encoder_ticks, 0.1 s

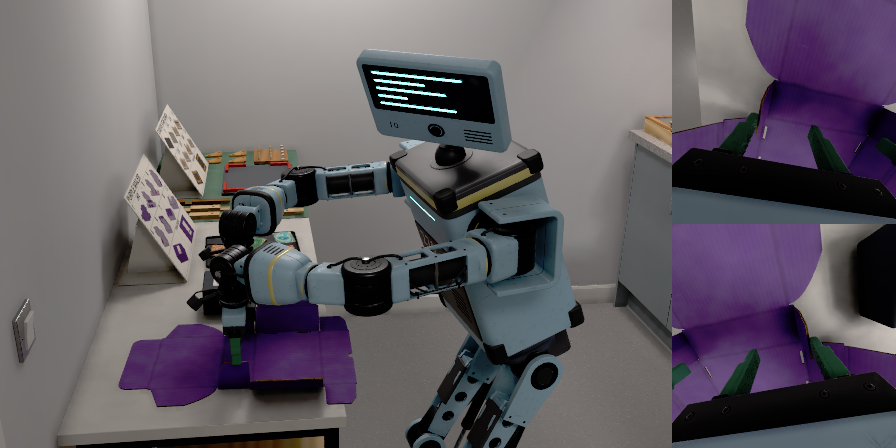R joints 104 22 -86 77 85 -87 66, 568 -97 89, 2 7 -100, -19 -98 -7, 70. L joints 108 16 -92 62 92 -84 36, 605 96 90, -1 -8 -100, -18 -98 8, 70. Torso joints 455. Base. Camera 761 1591 969, -23 -90 -37, -97 25 -1
3229,2294,1075,2926,3013,1061,2804,70,3275,2229,1002,2757,3100,1097,2457,70,455,0,0,2048

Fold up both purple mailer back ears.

3198,2319,1106,2943,3019,1122,2786,37,3247,2242,1039,2746,3134,1125,2426,34,455,0,0,2048
